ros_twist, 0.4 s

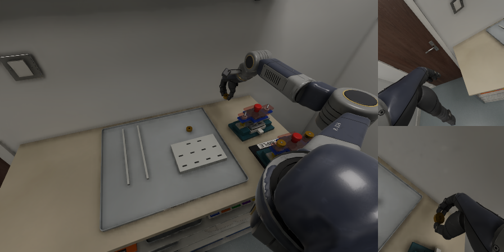R 556 -571 147, 1 0 -100, 98 -21 1, 22, tips 15 29 124, 24 66 125, 6 67 125, -10 43 56, -22 42 51. L 368 450 346, 0 0 -100, -100 0 0, 96, tips 15 12 123, 21 -106 124, 4 -106 125, -13 -107 122, -28 -104 102. Base. Head -34 44. Camera 100 -47 602, 59 -41 -70, -57 -83 0

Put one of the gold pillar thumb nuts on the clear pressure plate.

right_twist: {linear: {x: -0.162, y: -0.157, z: 0.064}, angular: {x: 0.01, y: 0.01, z: 0.34}}
right_gripper: {position: 0.008}
right_thumb: {thumb_x: 0.000, thumb_y: 0.000, thumb_z: 0.000}
right_index: {index_x: 0.000, index_y: 0.000, index_z: 0.000}
right_middle: {middle_x: 0.000, middle_y: 0.000, middle_z: 0.000}
right_ring: {ring_x: 0.000, ring_y: 0.000, ring_z: 0.000}
right_little: {little_x: 0.000, little_y: 0.000, little_z: 0.000}
left_twist: {linear: {x: 0.000, y: 0.000, z: 0.000}, angular: {x: 0.00, y: 0.00, z: 0.00}}
left_gripper: {position: 0.096}
left_thumb: {thumb_x: 0.000, thumb_y: 0.000, thumb_z: 0.000}
left_index: {index_x: 0.000, index_y: 0.000, index_z: 0.000}
left_middle: {middle_x: 0.000, middle_y: 0.000, middle_z: 0.000}
left_ring: {ring_x: 0.000, ring_y: 0.000, ring_z: 0.000}
left_little: {little_x: 0.000, little_y: 0.000, little_z: 0.000}
cmd_vel: {linear: {x: 0.000, y: 0.000}, angular: {z: 0.000}}
head: {pan: 0.00, tilt: 0.00}
